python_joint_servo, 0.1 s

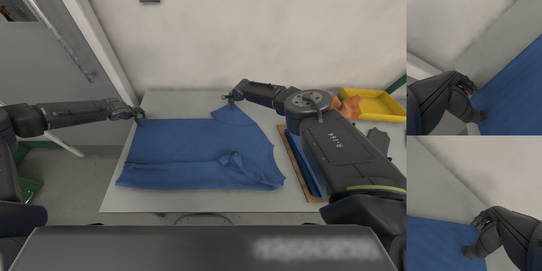R joints 83 15 -117 43 79 -35 45, 724 -159 165, 0 0 -100, 100 0 0, 46, tips 13 10 105, 18 69 105, 3 69 105, -11 70 102, -23 70 91. L joints 93 53 -125 86 57 -31 60, 603 324 166, 0 0 -100, -100 0 0, 46, tips 13 -10 105, 18 -68 105, 4 -68 105, -11 -69 102, -23 -71 92. Torso joints 683. Base. Head 0 54. Camera 128 1 704, 58 0 -82, 0 -100 0
right.servo_j([1.455, 0.261, -2.051, 0.754, 1.386, -0.603, 0.786])
right.gripper.move(0.046)
right.move_thumb(0.013, 0.010, 0.105)
right.move_index(0.018, 0.069, 0.105)
right.move_middle(0.003, 0.069, 0.105)
right.move_ring(-0.011, 0.070, 0.102)
right.move_little(-0.023, 0.070, 0.091)
left.servo_j([1.617, 0.917, -2.174, 1.494, 0.991, -0.534, 1.041])
left.gripper.move(0.046)
left.move_thumb(0.013, -0.010, 0.105)
left.move_index(0.018, -0.068, 0.105)
left.move_middle(0.004, -0.068, 0.105)
left.move_ring(-0.011, -0.069, 0.102)
left.move_little(-0.023, -0.071, 0.092)
torso.move(0.683)
base.move(0.000, 0.000, 0.000)
head.move(-0.002, 0.951)

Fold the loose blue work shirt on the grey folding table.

right.servo_j([1.447, 0.257, -2.049, 0.744, 1.387, -0.598, 0.781])
right.move_index(0.018, 0.068, 0.105)
right.move_middle(0.003, 0.068, 0.105)
right.move_ring(-0.011, 0.069, 0.102)
right.move_little(-0.023, 0.071, 0.092)
left.servo_j([1.610, 0.914, -2.174, 1.486, 0.988, -0.527, 1.042])
left.move_middle(0.003, -0.068, 0.105)
